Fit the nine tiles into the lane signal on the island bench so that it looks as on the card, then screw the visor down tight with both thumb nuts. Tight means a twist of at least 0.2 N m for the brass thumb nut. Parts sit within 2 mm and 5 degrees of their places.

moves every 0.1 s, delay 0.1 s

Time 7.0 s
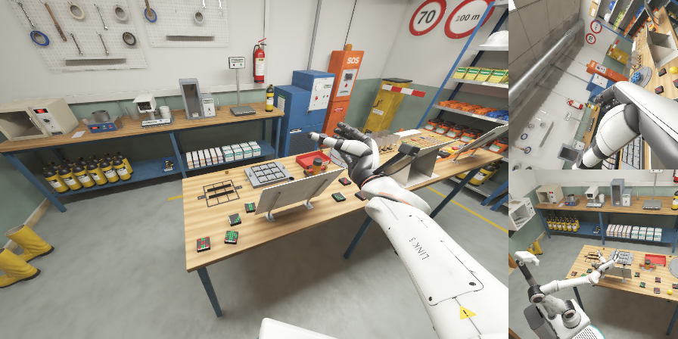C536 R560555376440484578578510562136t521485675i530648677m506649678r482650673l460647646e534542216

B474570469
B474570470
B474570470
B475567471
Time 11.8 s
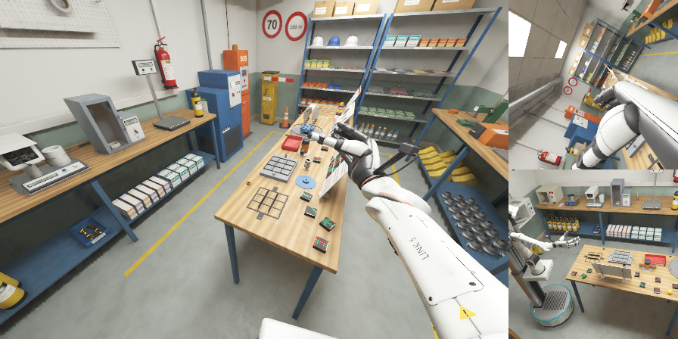C536 R560555376440484578578510562136t521485675i530649677m506649678r482650673l460647646e534542215

B495567458
B495568457
B495569456
B495570455
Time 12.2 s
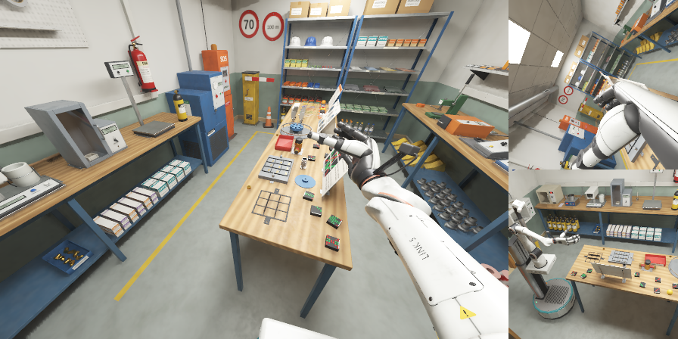C536 R560555376440484578578510562136t521485675i530649677m506649678r482650673l460647646e534542215

B495571455
B495573454
B495575452
B495576452
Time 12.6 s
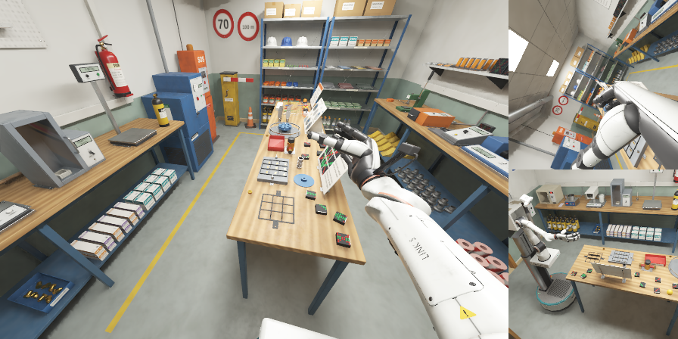C536 R560555376440484578578510562136t521485675i530649677m506649678r482650673l460647646e534542215

B495575453
B495576452
B495575452
B495574452
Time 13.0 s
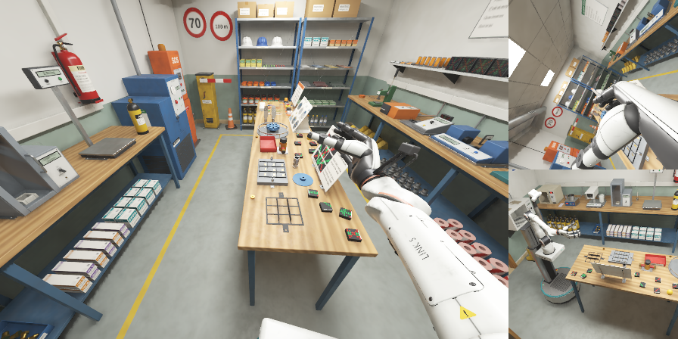C536 R560555376440484578578510562136t521485675i530648677m506649678r482650673l460647646e535542215

B495574453
B495574453
B495574453
B495574453
